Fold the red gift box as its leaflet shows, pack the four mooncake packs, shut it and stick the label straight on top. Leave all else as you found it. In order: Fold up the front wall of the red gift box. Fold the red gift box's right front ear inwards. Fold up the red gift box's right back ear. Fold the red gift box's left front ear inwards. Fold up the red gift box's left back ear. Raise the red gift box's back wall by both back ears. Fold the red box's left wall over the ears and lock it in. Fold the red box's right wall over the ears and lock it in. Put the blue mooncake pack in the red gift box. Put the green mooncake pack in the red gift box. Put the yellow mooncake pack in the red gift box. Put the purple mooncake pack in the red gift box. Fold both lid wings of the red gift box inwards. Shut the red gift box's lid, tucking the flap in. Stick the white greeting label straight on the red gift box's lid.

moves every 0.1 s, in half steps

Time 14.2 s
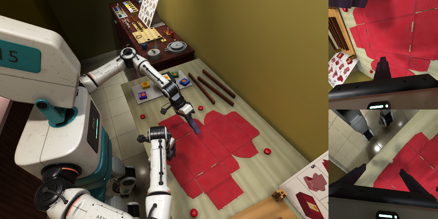C547 R478698338500600500550500586128e476629262 L520696382546581464459556572000e436625458

R500508500498500501460 L503508496
R500516500498500501460 L505516493
R500522500500500500460 L508522489
R498520501 L508520489
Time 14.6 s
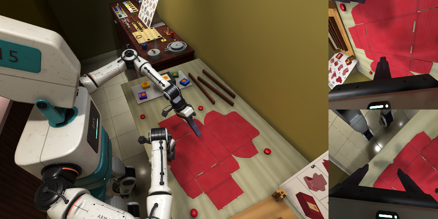C547 R478701338500600500550500586109e476631263 L521699380546581464459556572000e437626457

R498520501500502500460 L508520489
R500520500500502500460 L506520490
R500520500500500500460 L505522488500502500500
R500518500500500500460 L506518490
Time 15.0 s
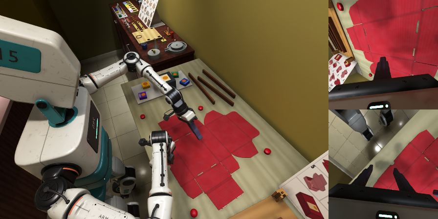C547 R477706338500600500551500586067e476633263 L522704378546581463459556572000e440629454

R498512501500500500460 L503510494
R498504501500500500460
R500500500499500498460 L500500500
R500498500500500500460
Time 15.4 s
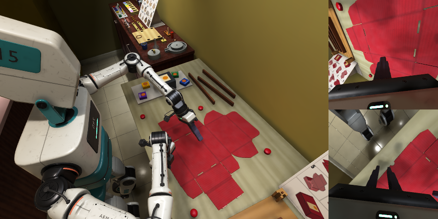C547 R477707338500600499551500586018e476634263 L522704377546581463460556572000e440630454

R500498500500500500471
hold
hold
R502538499500498500500 L507520487
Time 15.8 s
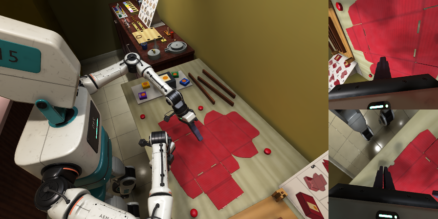C547 R477706338500600500551500586004e476634263 L522705377546581463460556572000e440630454

R504568498 L514538475
R504552498 L516548471500498500500
R502520499 L515544474e521516466
R501512502 L508538485e513514477
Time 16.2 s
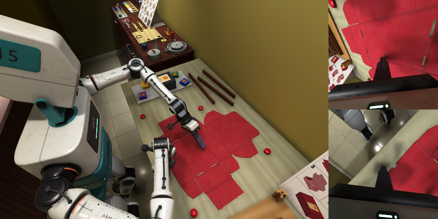C547 R478717338500600499551500586000e476639264 L526715371546581464459556572000e444635447

R504518503 L504530495502500499500
R507518505 L500528500
R513510507 L498526501
R516506509 L498526501
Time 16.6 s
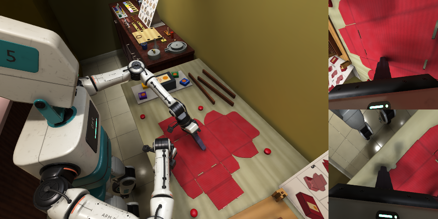C547 R478719338500600499550501587000e477640265 L526717371548580464460557572000e445637446

R522506511502500499500
R518504508
R514500506
R512490505
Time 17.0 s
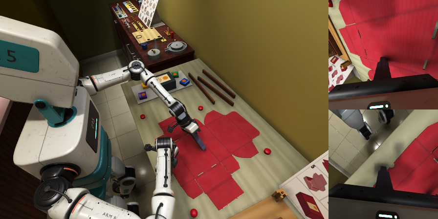C547 R480719339499600499550501587000e477640266 L526717371548580463460557572000e445637446

R514480504
R517470507505500497500
R521466509511500494500
R525462514516498492500
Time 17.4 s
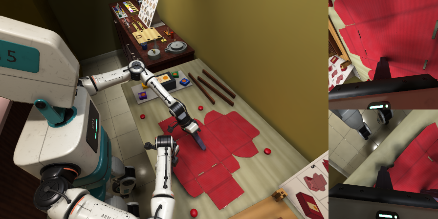C547 R481714340500600502550499587000e477638264 L526717371548580464460557572000e445637446

R531456515518494491500
R534456518519488490500 L492526498
R541462521523486488500
R548472527525484487500
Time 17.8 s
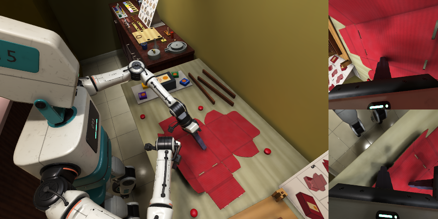C547 R487705343505598517542482589000e474636258 L527717371549580464460557572000e445637446

R556484529522484486500
R553498526518484488500
R545504521517486493500e493508488
R541504517515486494500e494506489
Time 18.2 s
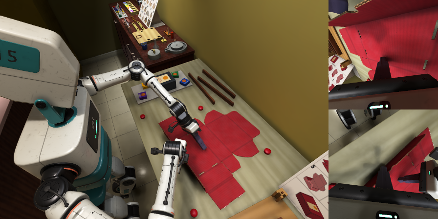C547 R496704348508595531529468590000e472638254 L527717371549580464460557572000e445637446

R542504519515484494500
R553514524515478494500
R563526530515472494500
R560540527509480495500
